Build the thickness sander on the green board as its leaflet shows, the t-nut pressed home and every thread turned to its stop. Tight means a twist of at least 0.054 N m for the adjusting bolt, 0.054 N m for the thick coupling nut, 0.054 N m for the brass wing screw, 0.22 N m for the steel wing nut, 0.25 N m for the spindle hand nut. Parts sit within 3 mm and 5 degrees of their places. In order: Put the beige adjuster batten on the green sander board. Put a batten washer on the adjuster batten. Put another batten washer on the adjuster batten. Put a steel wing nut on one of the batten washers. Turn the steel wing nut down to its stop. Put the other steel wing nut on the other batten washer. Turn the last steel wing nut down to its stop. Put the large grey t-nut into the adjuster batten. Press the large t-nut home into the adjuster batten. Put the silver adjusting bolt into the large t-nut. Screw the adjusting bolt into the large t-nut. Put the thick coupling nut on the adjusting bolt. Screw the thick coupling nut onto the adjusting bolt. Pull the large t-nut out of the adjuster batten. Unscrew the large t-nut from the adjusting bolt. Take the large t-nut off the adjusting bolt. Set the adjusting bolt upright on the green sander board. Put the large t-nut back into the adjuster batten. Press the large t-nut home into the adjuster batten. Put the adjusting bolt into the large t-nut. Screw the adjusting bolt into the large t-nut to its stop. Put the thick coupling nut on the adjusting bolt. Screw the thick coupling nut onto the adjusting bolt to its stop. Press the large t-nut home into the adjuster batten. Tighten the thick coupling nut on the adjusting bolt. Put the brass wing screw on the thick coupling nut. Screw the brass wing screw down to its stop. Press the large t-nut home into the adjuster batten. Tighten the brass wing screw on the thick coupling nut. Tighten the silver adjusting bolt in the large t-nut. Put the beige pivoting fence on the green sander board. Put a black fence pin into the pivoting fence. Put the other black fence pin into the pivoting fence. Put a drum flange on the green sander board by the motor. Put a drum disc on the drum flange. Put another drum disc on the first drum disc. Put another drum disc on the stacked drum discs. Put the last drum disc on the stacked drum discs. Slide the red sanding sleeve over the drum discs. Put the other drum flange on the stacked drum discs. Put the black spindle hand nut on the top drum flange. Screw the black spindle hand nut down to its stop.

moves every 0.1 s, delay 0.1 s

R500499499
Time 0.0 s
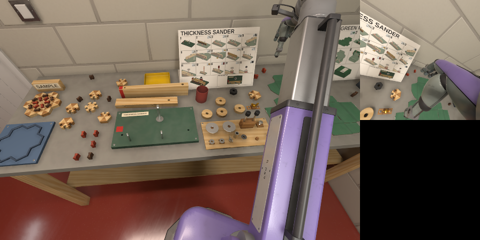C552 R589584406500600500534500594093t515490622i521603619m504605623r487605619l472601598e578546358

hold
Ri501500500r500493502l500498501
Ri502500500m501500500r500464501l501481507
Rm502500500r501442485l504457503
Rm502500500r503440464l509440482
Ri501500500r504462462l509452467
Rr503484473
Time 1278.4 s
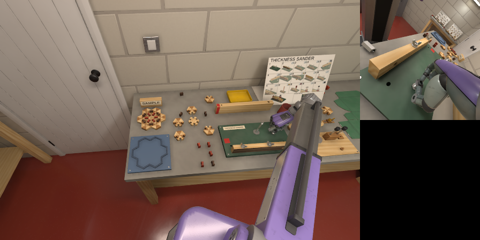C552 R628697380500600500403500476000t518532604i518562605m507533570r492529564l483531557e639643370

hold
Ri501494497
hold
hold
R500500499
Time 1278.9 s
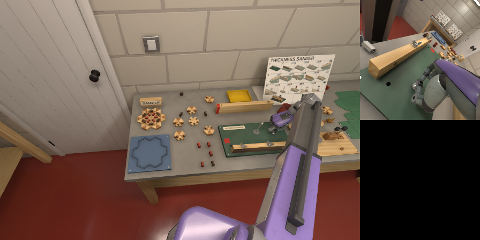C552 R628697380500600500403500476000t518532604i518562605m507533570r492529564l483531557e639643370

R500499499
R500497499
R500496499
R499496499
R499496499
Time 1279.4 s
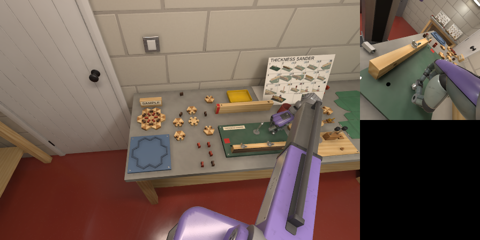C552 R628696380500600500403500476000t517532604i518562605m507533570r492529564l483531557e639642370

hold
hold
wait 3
R500497499
R500495499
R500493499
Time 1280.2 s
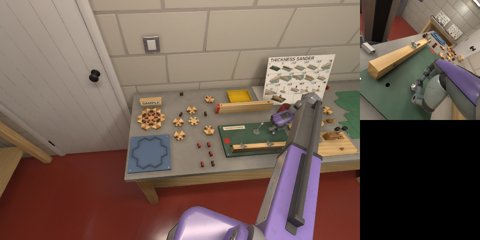C552 R628695380500600500403500476000t517532605i518562605m507533570r492529564l483531557e639641370

R500492500500501500500
R500489502500511500500
R500488504500524500500
R500492505501535500500
R500497506501542500500
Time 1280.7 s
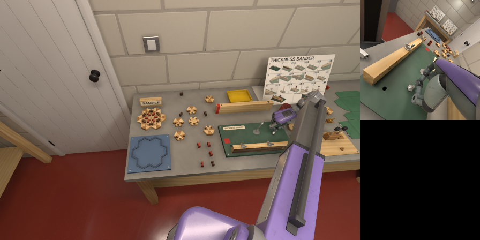C552 R628691381500600500400500491000t517532605i518562605m507533570r492529564l483531557e640638368

R500501507500544500500
R500502507500545500500
R499503507501546500500
R499503507502546500500
R499504508501546500500
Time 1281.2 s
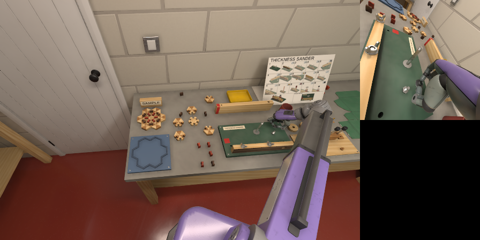C552 R628691385500600499421501561000t517532605i518562605m507533570r492529564l483531557e636638352

R499504508501545500500
R499505508501545499500
R499505507501545499500
R500505507501545499500
R499505508501546499500
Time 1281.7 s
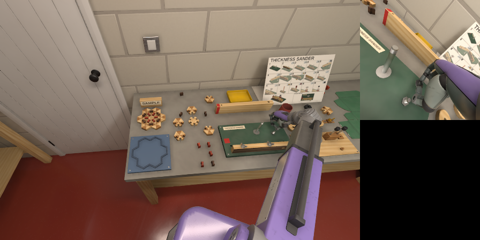C552 R628694389499600499487500599000t517532605i518562605m507533570r492529564l483531557e621639343

R499505508500545499500
R499506507500544499500
R500510507500540498500
R499513506501533498500
R499511504500519498500
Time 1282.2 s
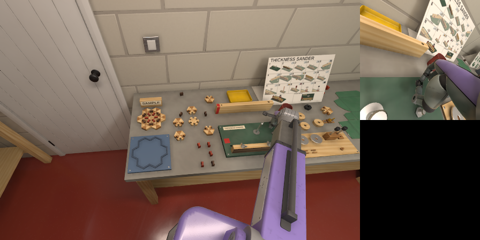C552 R628698393498600500559501581000t517532605i518562605m507533570r492529564l483531557e603642347

R499508501500507499500
R500506499
R500504499
hold
hold
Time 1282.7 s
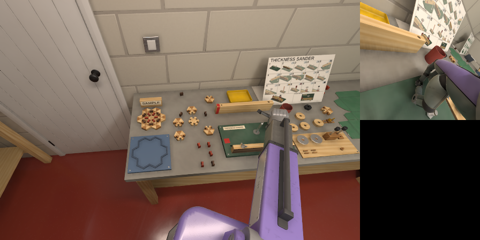C552 R628702394500600500572500570000t517532605i518562605m507533570r492529564l483531557e599646350

hold
R500499499500501500500t500501499i501496498r500500499l501500500
Rt500499500i500499500r500500501l500500501
Ri500501500r499500500l500500501
Rt500499500r499500500l501500500
Rt500499500i500502500r500500499l501500500
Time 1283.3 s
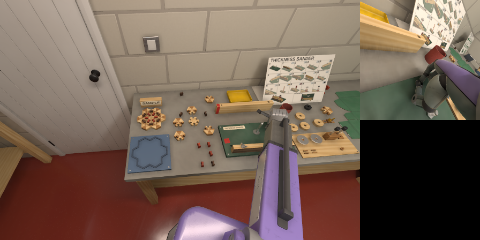C552 R628702394500600500572500569001t517531605i518563605m507533570r492529565l482531557e599646350

Rt500498500i500502500
Rt500495500i499505501m500501505r500500503l500500504
Rt500493500i499508501m500502509l500500505
Rt500493500i499508500m500502509r499501509l500501509
Rt499496500m500502508l500500505
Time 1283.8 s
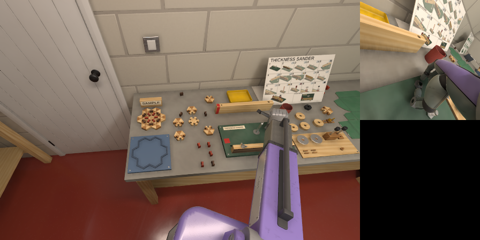C552 R628702394500600500572500569011t517525605i517570606m507534577r492529568l482531560e599646350

Rm500502507r500501506l500500506
Rm500501506r500501503l500501505
Rm500501504r500501503l500501505
Rr500501502l500501502
Rl500501502
R500497499
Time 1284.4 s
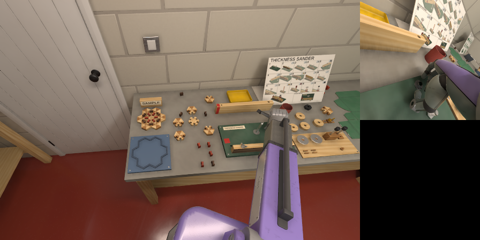C552 R628702394500600500572500569017t516522605i517573605m507536586r491531577l482532569e599646350

R500493499
R500489499
R501486499
R501487500
R500491500
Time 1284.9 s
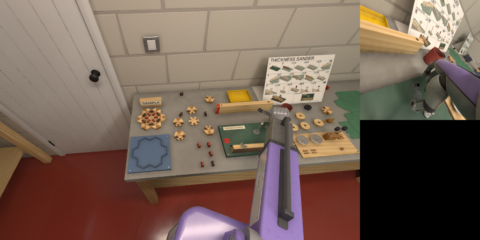C552 R628699394500600500572500569017t516522605i517573605m507536586r491531578l482532570e599643350

hold
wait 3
Rt500499501i499501502
Rt501495506i498508509
Rt502485514i498519514
Rt499475516i499524511
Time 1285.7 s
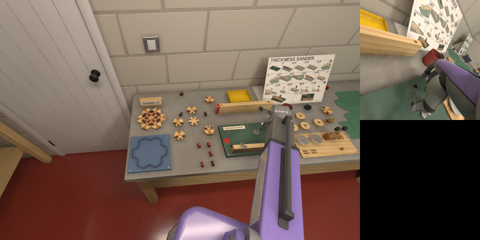C552 R628697395500600500572500569020t517521606i516576609m507536586r491531578l482532570e599642350

Rt499474510i501518504
Rt498483504i501512499
Rt499492500
hold
Rt499499500
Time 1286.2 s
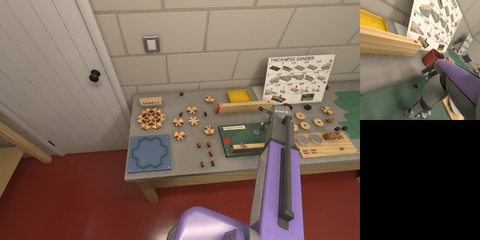C552 R628697395500600500572500569063t516491622i516603619m507536586r491531578l482532570e599642350

R499499500496499496500t499504500i500497501
R497498501488498487500t500507500i500493502
R495495503481497479500t500510500i500491503
R493491505476496473500t500511500i500491502
R492489506473496470500t500511500i500492502
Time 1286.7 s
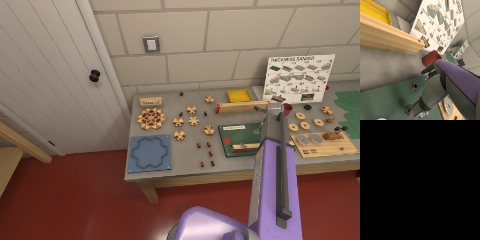C552 R627696395515598486570499571054t515497622i516597620m507536586r491531578l482532570e593642356

R491489506472496469500t500511500i500492502
R491491506472496468500t500509500i500493501
R491493505472496468500t500507500i499491501
R492501504476496473500t500505500i499490501
R494512503483497481500t500504500i500489500
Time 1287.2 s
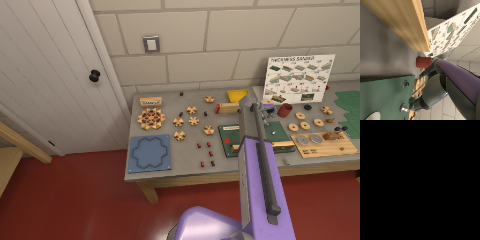C552 R625690396561562450564499577033t515512622i515585623m507536586r491531578l482532570e573651375

R498515501490499489500t500504500i500491500
R499509500t500505500i500494500
R500501499499500499500t500507500i500494500
R500499498t500507500
Rt500507500
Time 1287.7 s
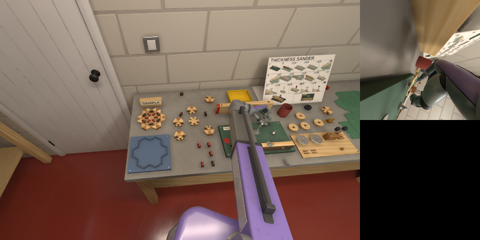C552 R623694397571541443562500578019t515520622i515571623m507536586r491531578l482532570e567662379

Rt500501499i500494499m500500499r500500499l501500500
Rt500501500i500499500m499500500r499500500l501500501
Rt500501500r499500500
Rt500505499i500497500m500499499r500499498l501500499
Rt500502500i500501500m500500501r501500500l500500501
hold
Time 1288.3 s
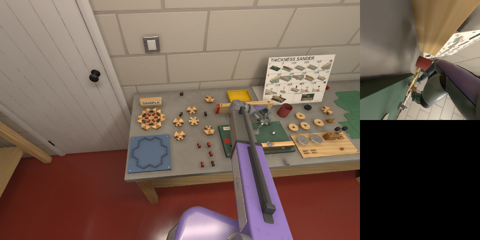C552 R623694397571541443562500578008t515527622i515565623m506536586r491531578l482532570e567662379

R501499499
hold
Rr499500500
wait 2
R503505497
R505511495
R505512495
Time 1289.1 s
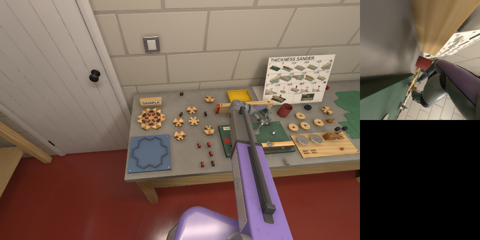C552 R624695397571541443562500578010t515527622i515568623m506536587r491531579l481532571e568663379

R504509496
R502505497
hold
hold
hold
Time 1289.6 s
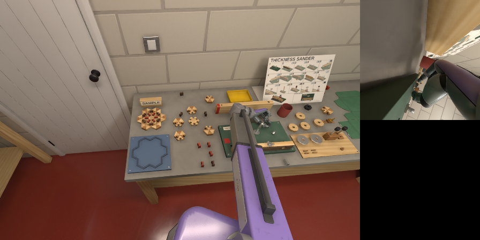C552 R625699395571541443562500578010t515527622i515568623m506536587r491531579l481532571e569667378

hold
Rt500504500i500495500
R501499499t500505500i501494499
Rt500505500
Rt500505500
Rt500505500i500502501
Rt500505500i499503501
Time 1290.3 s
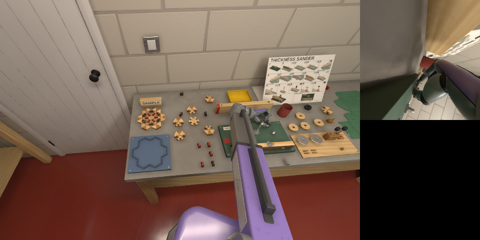C552 R625699395571541443562500578001t515533622i516562622m506536587r491531579l481532571e569667378

Rt500504500i500501500
Rt500505500i500497500
Rt500505500i500498500
Rt500505500i499500500
Rt500503498i500501500m500500499r500500499l501500499
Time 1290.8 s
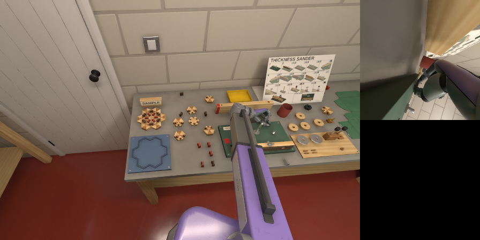C552 R625699395571541443562500578000t515538623i516563622m506536587r491531579l481532571e569667378

Rt500504498i500498500m500499496r500499496l501500497
Rt500507497i501495499m501498496l502499496
Rt500506499m501498496r500499496l502499496
Rm500498496r500499496l501500497
Rm500498496r500499496l501500498
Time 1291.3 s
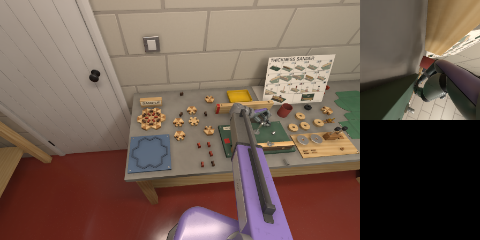C552 R625699395571541443562500578000t515540622i516563622m507536585r491530575l483531566e569667378

Rt500506498m500498496r500499496l501500498
Rm500498496
hold
hold
Rm501499496r500500498
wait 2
R500497499
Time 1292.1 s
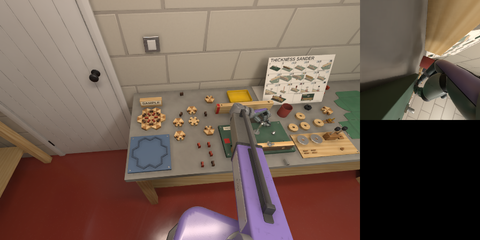C552 R625699395571541443562500578000t515540623i516563622m507535581r492530571l483531563e569667378

R500495499
R500492499
R501491499
R501493499
hold
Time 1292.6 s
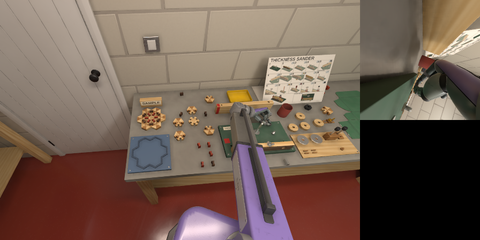C552 R625697395571541443562500578000t515540623i516563622m507535581r492530571l483531563e569665378

hold
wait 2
R500495499
R500490499
R500483499
R500479499
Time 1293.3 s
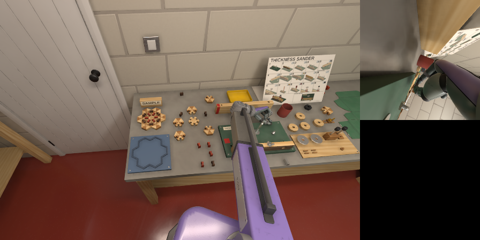C552 R625694395571541443562500578000t515540623i516563622m507535580r492530571l483531563e569663378

R501484499
hold
hold
hold
B502496500
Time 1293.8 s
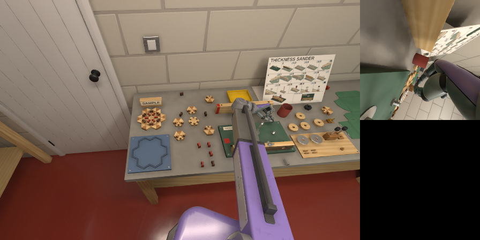C552 R626689396571541443562500578000t515540623i516563622m507535580r492530571l483531563e569658377

B508485500
B515471500
B519462500
B519461500
R499499499 B516469500
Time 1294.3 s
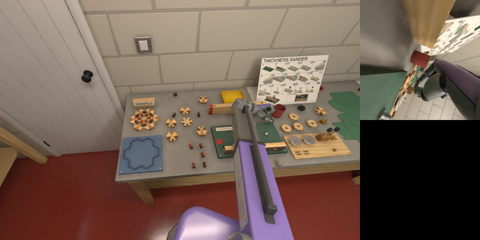C552 R626689395571541443562500578000t515540623i516563622m507535580r492530571l483531563e567658377

B509484500
hold
hold
hold
hold
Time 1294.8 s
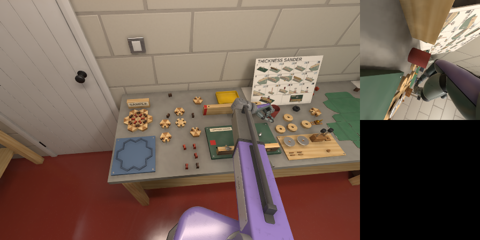C552 R625689395571541443562500578000t515540623i516563622m507535580r492530571l483531563e569658377

R501499499502499507500
R501497498505497515500
R501496497507496521500
R501496496507495524500
R500497497507495525500
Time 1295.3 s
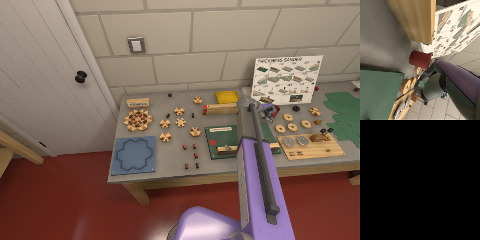C552 R625689395563558449558508581000t515540623i516563622m507535580r492530571l483531563e573651374

R501497497508495526500
R501498497508495526500
R501498496508495525500
R500499496508496525500
R500499497508496526500
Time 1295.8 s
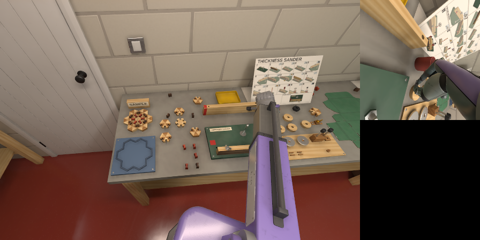C552 R624690395536586463545519587000t515540623i516563622m507535580r492530571l483531563e587637365

R501500497508495526500
R501500496508495526500
R501501496508496525500
R500501496508496526500
R500502497508495526500
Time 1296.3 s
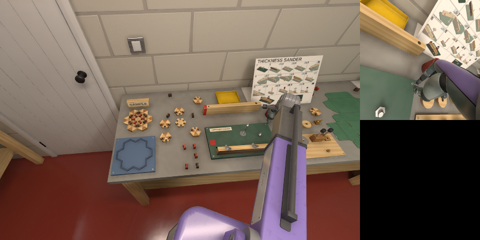C552 R622690394498597477528523593000t515540623i516563622m507535580r492530571l483531563e605632358

R500503497507495526500
R500503496507495526500
R500504496507495526500
R500504496508495526500
R500505497508495526500
